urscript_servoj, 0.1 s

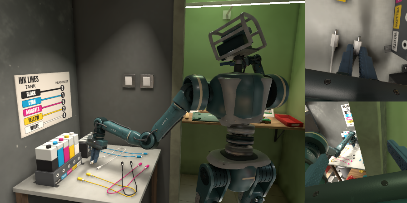R joints 60 36 -5 114 -58 81 -13, 355 -125 564, -2 99 -14, 100 2 0, 110. L joints 0 38 52 73 10 -98 87, 214 715 41, -12 21 -97, 62 78 9, 12. Torso joints 491. Base. Camera -905 600 570, 97 -18 -18, -19 -98 1
servoj([1.0408, 0.6240, -0.0791, 1.9866, -1.0209, 1.4177, -0.2264]) # right
rq_move(0) # right
servoj([0.0048, 0.6590, 0.9035, 1.2776, 0.1730, -1.7056, 1.5192]) # left
rq_move(226) # left
set_torso([0.491])
set_base([0.000, 0.000, 0.0000])

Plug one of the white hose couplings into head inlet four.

servoj([1.0382, 0.6239, -0.0787, 1.9876, -1.0216, 1.4174, -0.2277]) # right
servoj([-0.0917, 0.5898, 0.9909, 1.5289, 0.2635, -1.7380, 1.4584]) # left
rq_move(255) # left
